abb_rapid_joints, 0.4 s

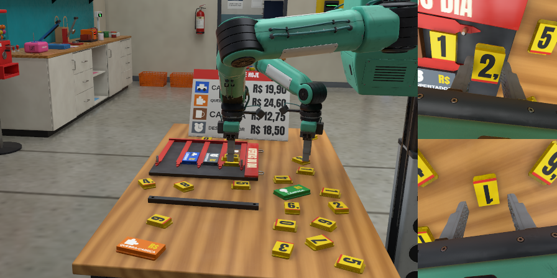R joints 77 9 -124 130 -126 74 -40, 244 -20 925, 1 0 -100, -16 -99 0, 58. L joints 86 21 -119 103 -102 62 -91, 492 54 931, 0 0 -100, -3 100 0, 39. Torso joints 797. Base. Camera 376 1487 1403, 13 -95 -28, -99 -14 1
T_ROB_R: MoveAbsJ [76.6,8.9,-124.4,130.2,-125.8,73.6,-39.8], vmax, fine, tool0;
T_ROB_R: g_MoveTo 58.3;
T_ROB_L: MoveAbsJ [85.8,20.7,-118.8,103.3,-102.4,61.9,-91.4], vmax, fine, tool0;
T_ROB_L: g_MoveTo 39.3;
Set_torso [797.2];
Set_base [0.0,0.0,0.0];

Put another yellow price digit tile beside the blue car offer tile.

T_ROB_L: MoveAbsJ [84.4,20.3,-119.4,102.0,-103.5,61.0,-91.5], vmax, fine, tool0;
T_ROB_L: g_MoveTo 29.4;
